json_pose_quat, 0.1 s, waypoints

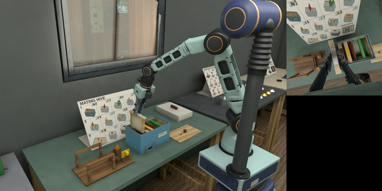R 506 242 242, 34 6 -94, 15 -99 -1, 21. Base. Camera -487 840 760, 79 -51 -34, -53 -85 1
{"arm": {"position": [0.506, 0.242, 0.242], "rotation": [0.016, -0.982, -0.072, -0.173], "gripper": 0.021}, "base": [0.000, 0.000, 0.000]}

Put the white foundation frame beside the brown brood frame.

{"arm": {"position": [0.506, 0.242, 0.206], "rotation": [0.013, -0.982, -0.077, -0.172], "gripper": 0.011}}
